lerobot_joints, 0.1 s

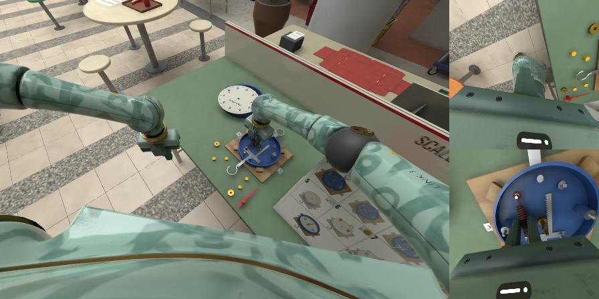R joints 67 0 -89 39 95 -82 105, 543 -54 33, 1 0 -100, -64 -76 -1, 15. L joints 97 53 -125 120 94 -72 106, 360 250 131, 0 0 -100, 26 -97 0, 0. Torso joints 411. Base. Head 9 58. Camera 111 11 633, 52 9 -85, 16 -99 0
{"right_j1.pos": 67.1, "right_j2.pos": -0.1, "right_j3.pos": -89.5, "right_j4.pos": 38.6, "right_j5.pos": 95.3, "right_j6.pos": -81.8, "right_j7.pos": 105.5, "right_grip.pos": 13, "left_j1.pos": 97.0, "left_j2.pos": 53.0, "left_j3.pos": -124.9, "left_j4.pos": 120.4, "left_j5.pos": 94.0, "left_j6.pos": -72.3, "left_j7.pos": 106.1, "left_grip.pos": 0, "t1.pos": 410.6, "forward.pos": 0.0, "left.pos": 0.0, "turn_left.pos": 0.0, "pan.pos": 9.4, "tilt.pos": 58.1}

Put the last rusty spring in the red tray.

{"right_j1.pos": 67.5, "right_j2.pos": 0.8, "right_j3.pos": -89.5, "right_j4.pos": 40.6, "right_j5.pos": 95.5, "right_j6.pos": -82.6, "right_j7.pos": 107.3, "right_grip.pos": 7, "left_j1.pos": 97.0, "left_j2.pos": 53.0, "left_j3.pos": -124.9, "left_j4.pos": 120.4, "left_j5.pos": 94.0, "left_j6.pos": -72.3, "left_j7.pos": 106.2, "left_grip.pos": 0, "t1.pos": 410.6, "forward.pos": 0.0, "left.pos": -0.3, "turn_left.pos": 0.0, "pan.pos": 9.4, "tilt.pos": 58.0}
